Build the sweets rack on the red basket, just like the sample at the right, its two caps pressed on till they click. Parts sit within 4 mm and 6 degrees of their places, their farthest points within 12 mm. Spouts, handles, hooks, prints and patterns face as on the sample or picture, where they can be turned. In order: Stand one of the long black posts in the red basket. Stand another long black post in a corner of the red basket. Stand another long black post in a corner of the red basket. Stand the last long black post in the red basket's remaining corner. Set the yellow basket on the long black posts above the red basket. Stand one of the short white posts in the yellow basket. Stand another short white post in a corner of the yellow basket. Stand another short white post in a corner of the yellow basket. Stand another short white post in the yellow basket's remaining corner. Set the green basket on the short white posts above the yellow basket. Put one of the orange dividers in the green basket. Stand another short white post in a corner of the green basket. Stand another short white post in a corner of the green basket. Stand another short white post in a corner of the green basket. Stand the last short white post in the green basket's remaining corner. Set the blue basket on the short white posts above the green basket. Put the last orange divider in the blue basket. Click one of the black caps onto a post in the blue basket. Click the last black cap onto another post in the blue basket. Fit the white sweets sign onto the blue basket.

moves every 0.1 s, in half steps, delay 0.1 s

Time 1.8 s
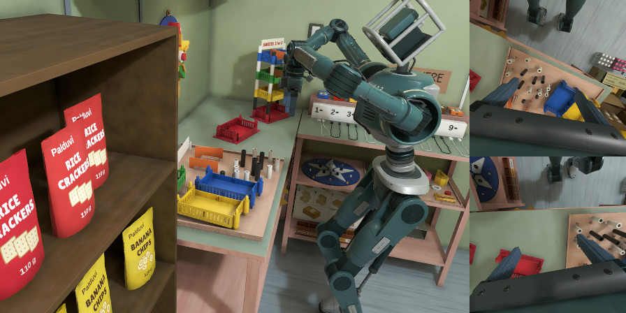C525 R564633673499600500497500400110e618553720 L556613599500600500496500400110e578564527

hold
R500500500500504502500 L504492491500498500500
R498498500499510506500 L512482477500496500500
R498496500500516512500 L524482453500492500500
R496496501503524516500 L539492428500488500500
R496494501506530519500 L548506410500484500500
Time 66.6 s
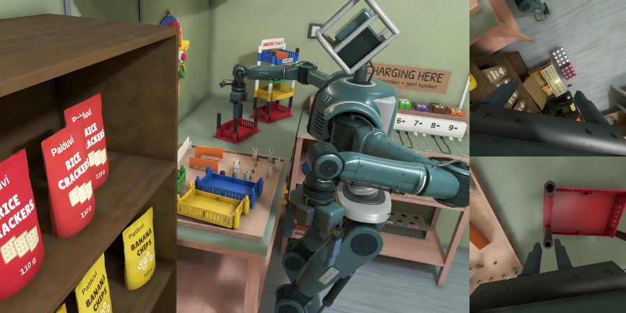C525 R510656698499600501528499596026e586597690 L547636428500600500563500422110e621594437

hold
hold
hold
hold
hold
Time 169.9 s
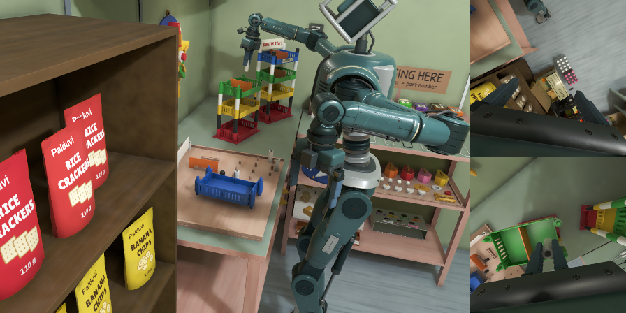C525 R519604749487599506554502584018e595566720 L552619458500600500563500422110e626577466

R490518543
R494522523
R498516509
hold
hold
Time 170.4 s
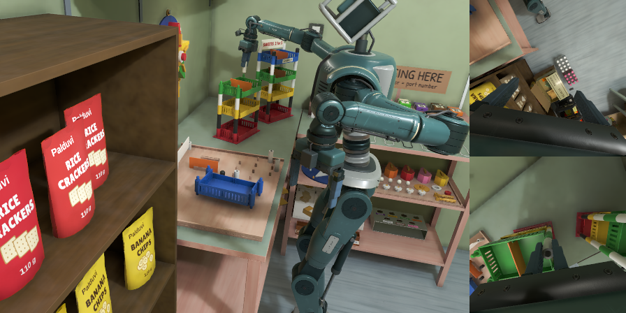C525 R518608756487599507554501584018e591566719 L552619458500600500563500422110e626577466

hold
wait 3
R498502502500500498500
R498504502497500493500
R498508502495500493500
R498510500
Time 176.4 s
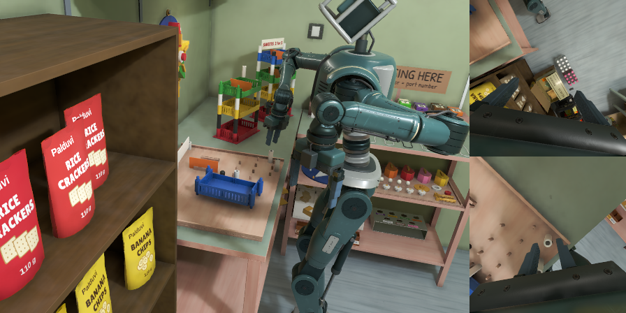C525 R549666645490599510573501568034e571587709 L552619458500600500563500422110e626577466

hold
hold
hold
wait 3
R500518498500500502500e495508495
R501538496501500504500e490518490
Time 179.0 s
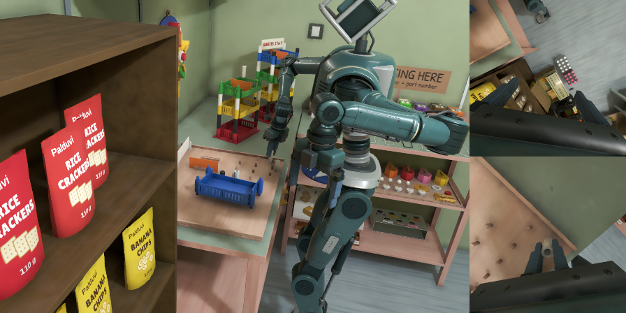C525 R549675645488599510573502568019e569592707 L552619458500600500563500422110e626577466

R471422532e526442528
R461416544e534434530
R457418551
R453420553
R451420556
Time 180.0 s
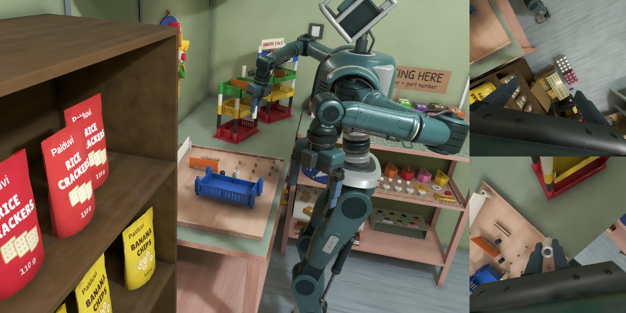C525 R526633670488599510573502568019e586570717 L552619458500600500563500422110e626577466

R449424556e506466497
R449422554e499470494
R449424556
R448430559
R442434562
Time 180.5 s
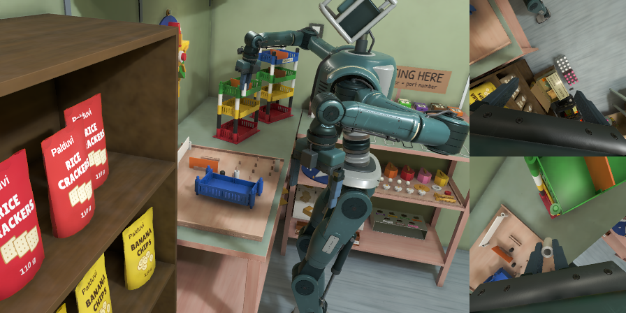C525 R513613685488599510573502568019e585563716 L552619458500600500563500422110e626577466

R439444566
R438456571
R435474575
R433492576
R443506566
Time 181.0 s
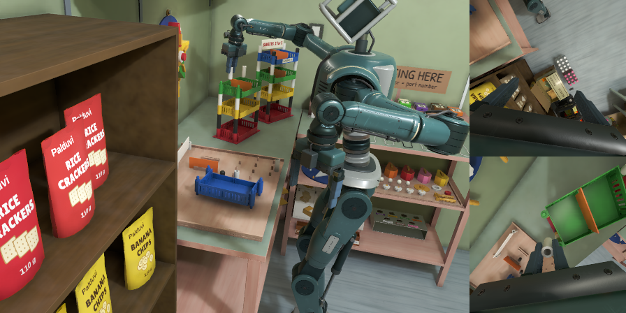C525 R497603704489599510573502568019e576560710 L552619458500600500563500422110e626577466

R457512551
R473520529
R484524515
R495516505
hold
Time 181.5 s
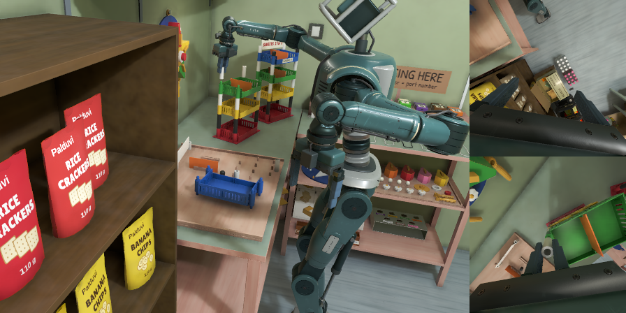C525 R490607712488599510573501568019e571562708 L552619458500600500563500422110e626577466

hold
hold
R500502500
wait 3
R500502500500502500500
R500504502
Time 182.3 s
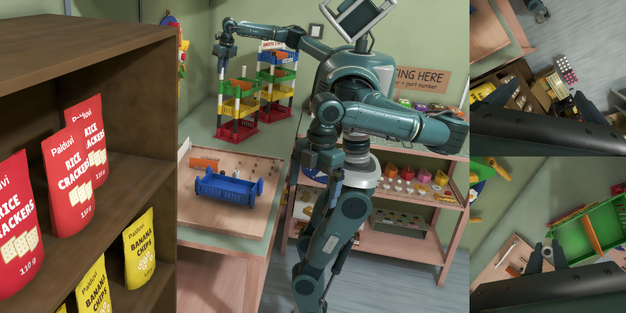C525 R490607711488599511573502568019e571562708 L552619458500600500563500422110e626577466

R500506502
R500510502
R500512500
R500512500
R500510500
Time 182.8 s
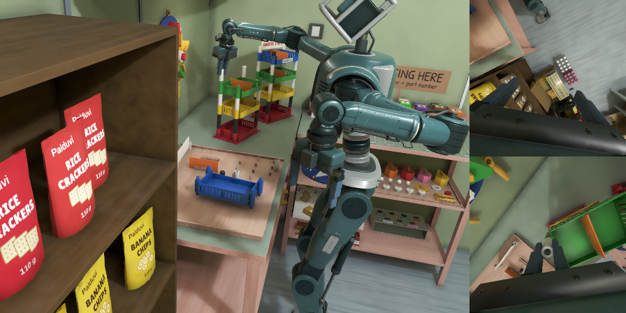C525 R490610712488599511574502568019e571563708 L552619458500600500563500422110e626577466

R500510500
R500510500
R500514500
R500516502
R500516502
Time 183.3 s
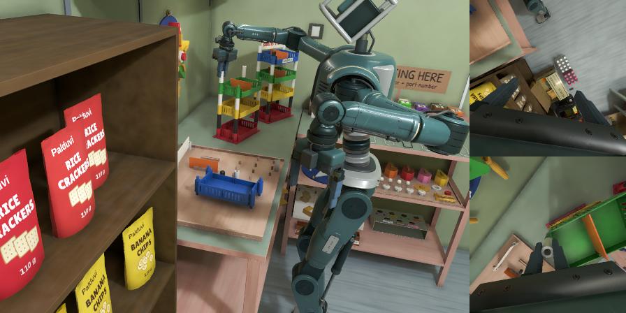C525 R490612712488599511574502568019e571564708 L552619458500600500563500422110e626577466

R500516502
R500516502
R500518502
R502520502
R502522502
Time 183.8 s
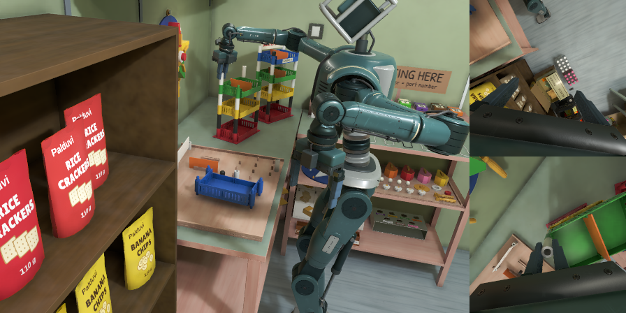C525 R490614712488599511574502568019e572565709 L552619458500600500563500422110e626577466

hold
hold
R500516502
R500508502
R500504500
R500502500500500498515
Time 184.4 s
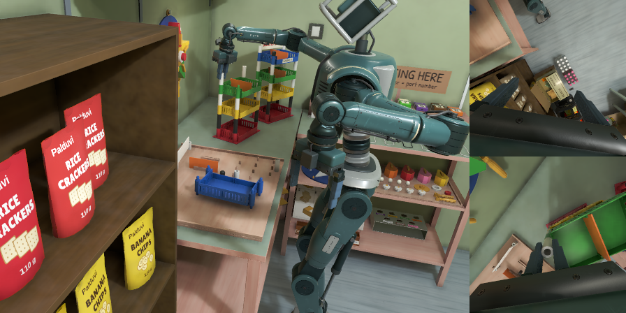C525 R490614712488599511574502568019e572565709 L552619458500600500563500422110e626577466

hold
hold
hold
R500496500
R500478500
R502458498
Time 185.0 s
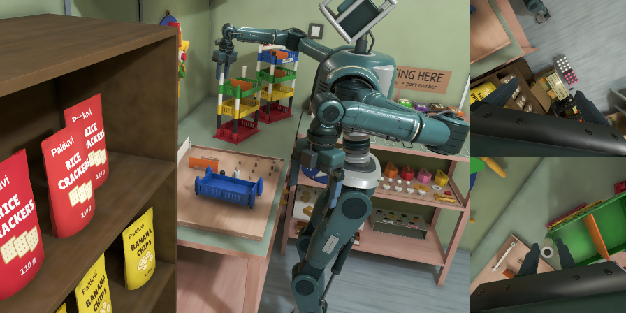C525 R490614712488599511574501568034e571565709 L552619458500600500563500422110e626577466

R514444479e510472500
R531442458500502498500e519468505
R549458434e533476514
R558484420498500498500e538488519
R565506415495500497500
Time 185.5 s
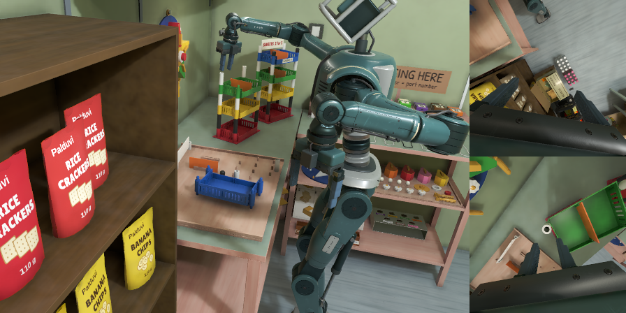C525 R498601701489599511574501567034e577558711 L552619458500600500563500422110e626577466

R565520415495500495500
R562534415
R560546418497500496500
R557556422495500495500
R556562427495500495500
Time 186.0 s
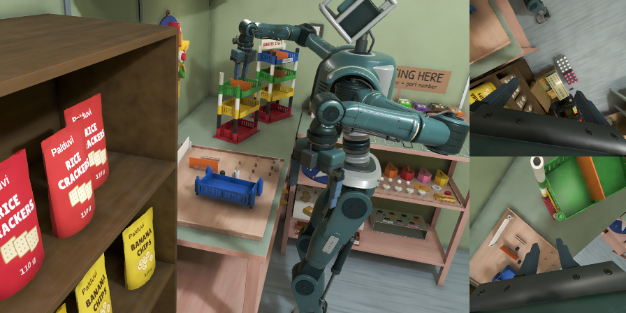C525 R514609679491599508574501567034e582561714 L552619458500600500563500422110e626577466

R554568429495500497500
R552570429495500497500
R550570432495498497500e485514495
R548570432495498497500
R548570432495498497500
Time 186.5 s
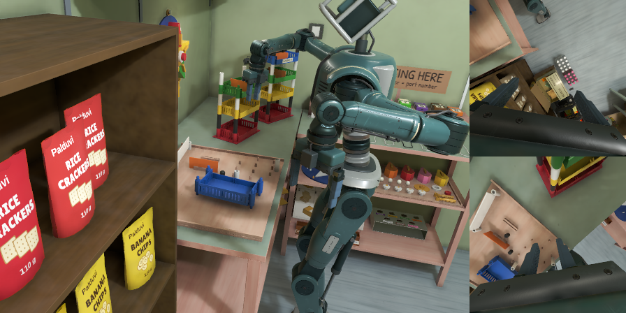C525 R528627661494600505574501568034e580566714 L552619458500600500563500422110e626577466

R550570432497500494500
R550568432497500496500
R550570432495500497500
R552572431495500497500
R550572432495500497500
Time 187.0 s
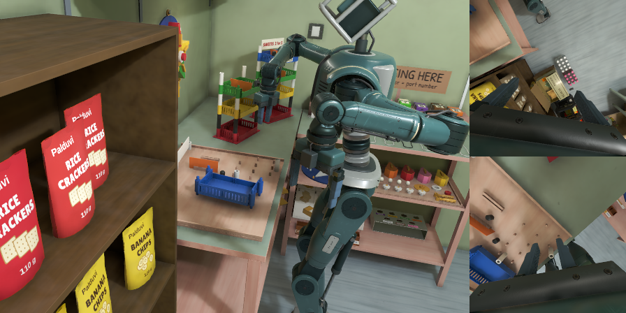C525 R541645643498600501574501568034e569574708 L552619458500600500563500422110e626577466

R550570432e445540457
R547568434498500498500
R539558446
R529548460498500498500
R518538476
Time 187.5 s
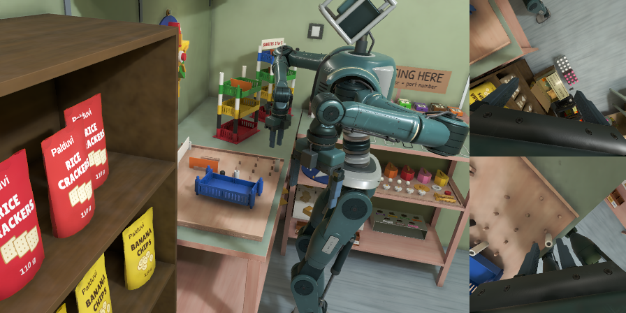C525 R552663626500600500574501568034e557586697 L552619458500600500563500422110e626577466

R512530488
R505516495
R502506498
hold
hold
hold
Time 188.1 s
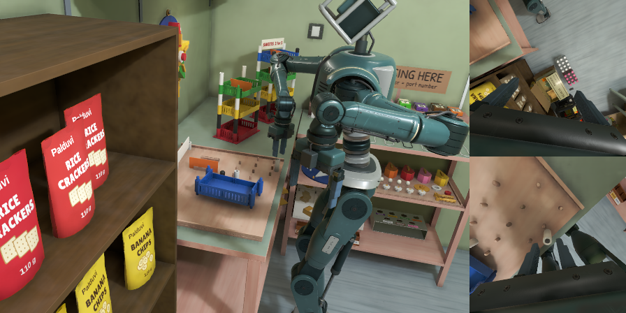C525 R555668624500600499574501568034e556589696 L552619458500600500563500422110e626577466

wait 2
R500518500
R500536498
R500544498
R500540500e499518492
R500534500
